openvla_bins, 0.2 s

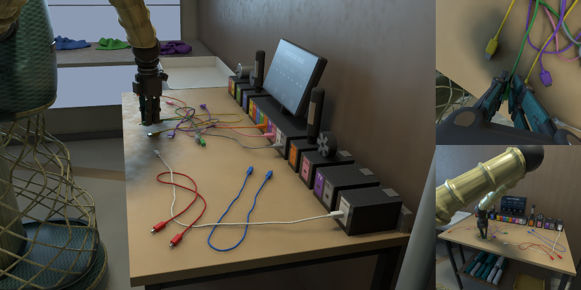R -221 -87 1286, -2 90 43, 63 34 -70, 12. Base. Camera 523, 2 -90 -43

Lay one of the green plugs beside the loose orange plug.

142 99 136 127 90 111 1 128 128 128
